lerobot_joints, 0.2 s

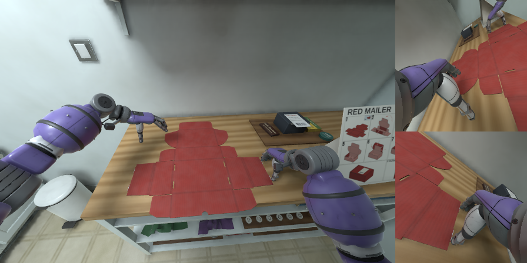R joints 25 29 8 117 25 -82 10, 464 -326 14, 1 -1 -100, 100 -8 2, 79, tips 11 1 125, 21 94 127, 4 96 126, -12 99 122. L joints 86 36 -54 64 98 -64 -53, 624 161 92, 7 -15 -99, -41 90 -17, 96, tips 15 12 123, 21 -106 124, 4 -106 125, -13 -107 122. Torso joints 453. Base. Head -4 40. Camera 161 -6 488, 76 -5 -64, -7 -100 0
{"right_j1.pos": 24.9, "right_j2.pos": 29.1, "right_j3.pos": 8.2, "right_j4.pos": 117.5, "right_j5.pos": 25.1, "right_j6.pos": -82.1, "right_j7.pos": 10.4, "right_grip.pos": 83, "right_thumb_x.pos": 10.7, "right_thumb_y.pos": 0.7, "right_thumb_z.pos": 124.9, "right_index_x.pos": 20.6, "right_index_y.pos": 94.2, "right_index_z.pos": 126.5, "right_middle_x.pos": 4.1, "right_middle_y.pos": 96.1, "right_middle_z.pos": 125.9, "right_ring_x.pos": -12.5, "right_ring_y.pos": 98.9, "right_ring_z.pos": 121.7, "left_j1.pos": 85.9, "left_j2.pos": 36.5, "left_j3.pos": -54.3, "left_j4.pos": 63.5, "left_j5.pos": 98.2, "left_j6.pos": -64.5, "left_j7.pos": -53.4, "left_grip.pos": 100, "left_thumb_x.pos": 15.1, "left_thumb_y.pos": 12.0, "left_thumb_z.pos": 123.1, "left_index_x.pos": 21.1, "left_index_y.pos": -105.7, "left_index_z.pos": 124.2, "left_middle_x.pos": 4.0, "left_middle_y.pos": -106.2, "left_middle_z.pos": 125.3, "left_ring_x.pos": -12.5, "left_ring_y.pos": -106.9, "left_ring_z.pos": 121.5, "t1.pos": 453.0, "forward.pos": 0.0, "left.pos": 0.0, "turn_left.pos": 0.0, "pan.pos": -4.1, "tilt.pos": 40.0}

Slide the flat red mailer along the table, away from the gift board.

{"right_j1.pos": 26.9, "right_j2.pos": 27.1, "right_j3.pos": 4.7, "right_j4.pos": 117.1, "right_j5.pos": 21.8, "right_j6.pos": -82.3, "right_j7.pos": 12.1, "right_grip.pos": 86, "right_thumb_x.pos": 14.8, "right_thumb_y.pos": -1.3, "right_thumb_z.pos": 124.9, "right_index_x.pos": 20.5, "right_index_y.pos": 96.4, "right_index_z.pos": 125.5, "right_middle_x.pos": 4.1, "right_middle_y.pos": 97.1, "right_middle_z.pos": 125.4, "right_ring_x.pos": -12.4, "right_ring_y.pos": 98.7, "right_ring_z.pos": 121.6, "left_j1.pos": 86.0, "left_j2.pos": 36.4, "left_j3.pos": -54.3, "left_j4.pos": 63.4, "left_j5.pos": 98.2, "left_j6.pos": -64.5, "left_j7.pos": -53.4, "left_grip.pos": 100, "left_thumb_x.pos": 15.1, "left_thumb_y.pos": 12.0, "left_thumb_z.pos": 123.1, "left_index_x.pos": 21.1, "left_index_y.pos": -105.7, "left_index_z.pos": 124.2, "left_middle_x.pos": 4.0, "left_middle_y.pos": -106.2, "left_middle_z.pos": 125.3, "left_ring_x.pos": -12.5, "left_ring_y.pos": -106.9, "left_ring_z.pos": 121.5, "t1.pos": 452.9, "forward.pos": -0.1, "left.pos": -0.2, "turn_left.pos": 0.0, "pan.pos": -4.1, "tilt.pos": 40.0}
